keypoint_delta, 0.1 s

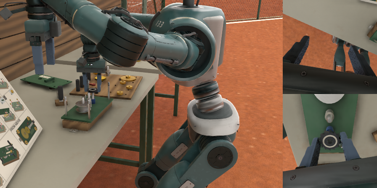R -187 456 1262, 0 100 1, -100 0 5, 41. L -247 242 848, 0 100 0, 6 0 100, 80. Base. Camera 559, 1 35 94, 100 -2 0

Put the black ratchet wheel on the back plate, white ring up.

R500509500491500500509500500 L500500500 B500500500
